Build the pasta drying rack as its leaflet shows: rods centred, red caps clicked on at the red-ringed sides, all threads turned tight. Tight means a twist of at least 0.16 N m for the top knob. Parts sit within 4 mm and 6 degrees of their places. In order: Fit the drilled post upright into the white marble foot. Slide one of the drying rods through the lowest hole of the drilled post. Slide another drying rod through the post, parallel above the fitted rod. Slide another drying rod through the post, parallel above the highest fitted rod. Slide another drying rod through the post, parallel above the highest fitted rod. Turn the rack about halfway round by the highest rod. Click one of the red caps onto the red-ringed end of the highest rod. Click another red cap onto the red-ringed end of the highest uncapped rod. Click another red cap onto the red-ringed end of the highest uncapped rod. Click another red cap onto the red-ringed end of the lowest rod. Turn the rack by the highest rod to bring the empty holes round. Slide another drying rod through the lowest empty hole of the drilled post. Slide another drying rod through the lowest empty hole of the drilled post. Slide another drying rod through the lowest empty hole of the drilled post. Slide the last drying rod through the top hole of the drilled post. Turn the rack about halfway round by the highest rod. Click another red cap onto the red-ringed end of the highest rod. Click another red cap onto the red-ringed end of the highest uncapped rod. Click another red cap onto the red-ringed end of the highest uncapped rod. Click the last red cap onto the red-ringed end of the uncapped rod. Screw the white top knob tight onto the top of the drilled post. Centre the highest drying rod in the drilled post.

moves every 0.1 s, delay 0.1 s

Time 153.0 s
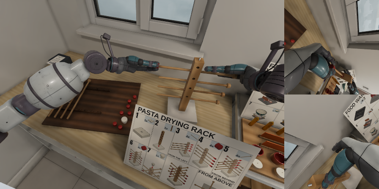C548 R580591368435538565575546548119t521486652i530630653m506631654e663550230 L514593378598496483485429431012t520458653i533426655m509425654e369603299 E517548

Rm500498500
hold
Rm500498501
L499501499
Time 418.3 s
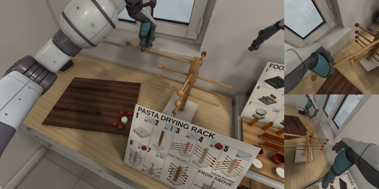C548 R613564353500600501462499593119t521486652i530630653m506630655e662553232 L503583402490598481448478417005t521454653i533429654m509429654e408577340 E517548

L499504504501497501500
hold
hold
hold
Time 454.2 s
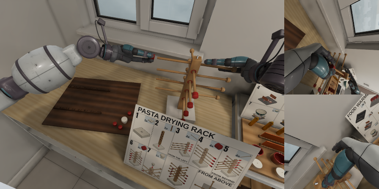C548 R579585371437538567576545546119t522487652i530630653m506630655e663552233 L509584383597500476484429431012t521458653i533425654m509426653e364589305 E517548

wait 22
Lt502491498i499507498
hold
hold
hold
hold
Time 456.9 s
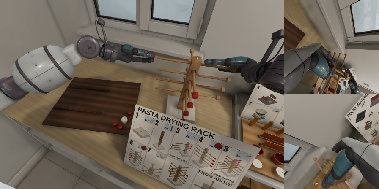C548 R579585371437538567576545546119t522487652i530630653m506630655e663552233 L509584383597500476484429431012t521458653i533425654m509426653e364589305 E517548

hold
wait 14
Lm500502500
hold
hold
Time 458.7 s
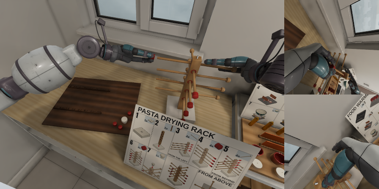C548 R579585371437538567576545546119t522487652i530630653m506630655e663552233 L509584383597500476484429431012t521458653i533425654m509426654e364589305 E517548

hold
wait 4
R499498499 L505501499500499500500
R498496499e501495500 L510502498500498501500
L513503497500498501500
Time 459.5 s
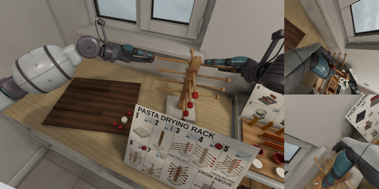C548 R579585370437538567576545546119t522487652i530630653m506630655e663552233 L509584383597500477484429431012t521458653i533425654m509425654e365589305 E517548

L511502497500499500500
L508504497499499498500
L505504498499499497500
hold
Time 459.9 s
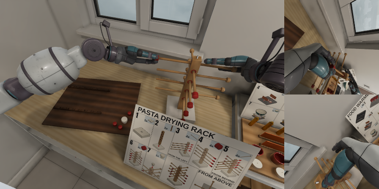C548 R579584370437538567576545546119t522487652i530630653m506630655e662550233 L513585382598500479485429431012t521458653i533425654m509425654e367590307 E517548

L501501499
hold
hold
R500500500
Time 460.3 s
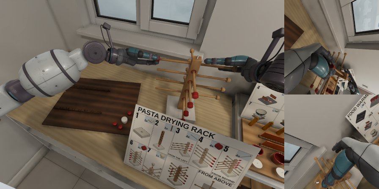C548 R579584370437538567576545546119t522487652i530630653m506630655e663550233 L514586382598498479484429431012t521458653i533425654m509425654e367591306 E517548

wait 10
Rm500500499
hold
hold
hold
Rm500500501
Lt501491498m500503499
hold
hold
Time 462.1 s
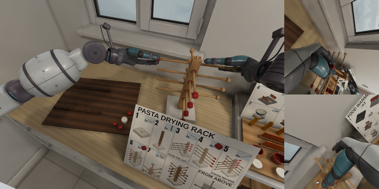C548 R579584370437538567576545546119t522487652i530630653m506630654e663550233 L514586382598498479484429431012t521458653i533425654m509425654e367591306 E517548

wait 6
Rm500500499
hold
hold
hold
hold
Rm500500501
hold
hold
hold
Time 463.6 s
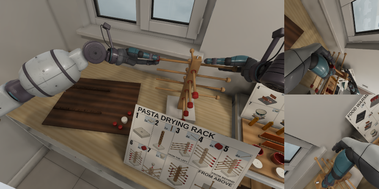C548 R579584370437538567576545546119t522487652i530630653m506630654e663550233 L514586382598498479484429431012t521458653i533425654m509426654e367591306 E517548

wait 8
Rm500500499
hold
hold
hold
Rm500500501
hold
hold
hold
Lt501493498i499505499
Lt500498500i500502500m500501500
Lt500501500i500499500m500499500
hold
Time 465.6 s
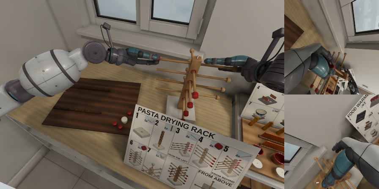C548 R579584370437538567576545546119t522487652i530630653m506630655e663550233 L514586382598498479484429431013t521459654i534424655m509425654e367591306 E517548

Lt500501500m500499500
Li500499500m500498500
Lt500503500i500497500m500496500
Lt500503500i500496500m500495500
Lm500497500
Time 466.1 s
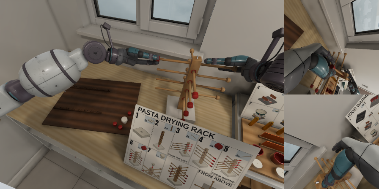C548 R579584370437538567576545546119t522487652i530630653m506630655e663550233 L514586382598498479484429431017t521461654i534422655m509423654e367591306 E517548

Lt501502500i500499500m500499500
L499500500i500501500
L495500501
L490500502
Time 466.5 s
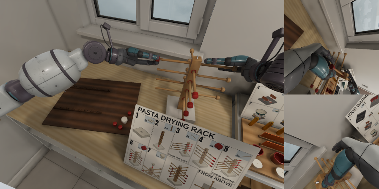C548 R579584370437538567576545546119t522487652i530630653m506630655e663550233 L514586382598498479484429431023t521464654i534420655m509420654e367591306 E517548

L489499503501500501500
L490498503501501502500
hold
hold
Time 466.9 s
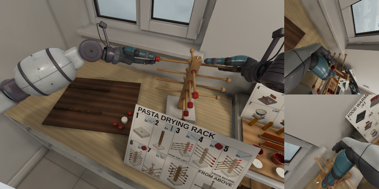C548 R579584370437538567576545546119t522487652i530630653m506630655e663550233 L510586383598500479485430431023t521464654i534421654m509420654e365590305 E517548

hold
L500500501t500497500i500501500m501501500
Lt500494500i500505500m501504500
Lt500494500m500504500
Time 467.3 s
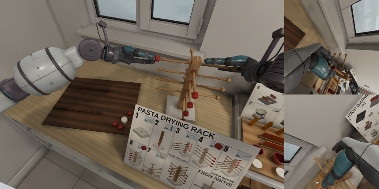C548 R579584370437538567576545546119t522487652i530630653m506630655e663550233 L510586383598500478485429431021t522463654i534421655m509420654e365589305 E517548

Lt500494500i500505500m500505500
Lt500494500i500505500m500505500
Lt500495500i500505500m500505500
Lt500495500i500505500m500505500
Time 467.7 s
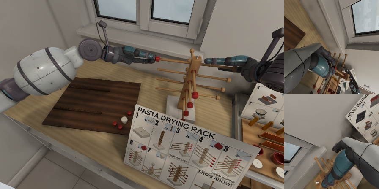C548 R579584370437538567576545546119t522487652i530630653m506630655e663550233 L510586383598500478485429431007t522455654i534428655m509427654e365589305 E517548

Lt500494500i500505500m500505500
Li500505500m500505500
Li500505500m500505500
Lt500495498i500502499m500502499
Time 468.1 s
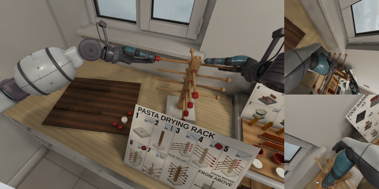C548 R579584370437538567576545546119t522487652i530630653m506630655e663550233 L510586383598500478485429431000t522449654i534433655m509432654e365589305 E517548

Lt501488496i499505498m499504498
Lt501483494i498508497m499506497
Lt501484494i498508497m499507497
Lt501493498i499504499m500503499
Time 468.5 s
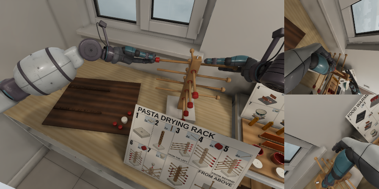C548 R579584370437538567576545546119t522487652i530630653m506630655e663550233 L510586383598500478485429431000t521445653i534435655m509435654e365589305 E517548

Lt500499500i500501500m500499500
Lt500500499
Lt500500499i500501499
Lt500499499
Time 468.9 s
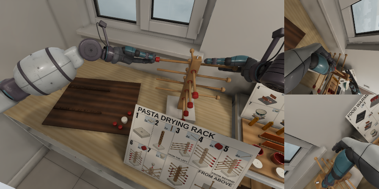C548 R579584370437538567576545546119t522487652i530630653m506630655e663550233 L510586383598500478485429431000t521447653i534435655m509434654e365589305 E517548

Lt500497499i499502499m500501500
hold
hold
hold
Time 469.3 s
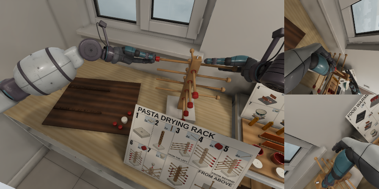C548 R579584370437538567576545546119t522487652i530630653m506630655e663550233 L510586383598500478485429431000t521447652i534435654m509434654e365589305 E517548

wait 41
L501500500
L503501500
L504501500
L504500499
R498500500 L505500498
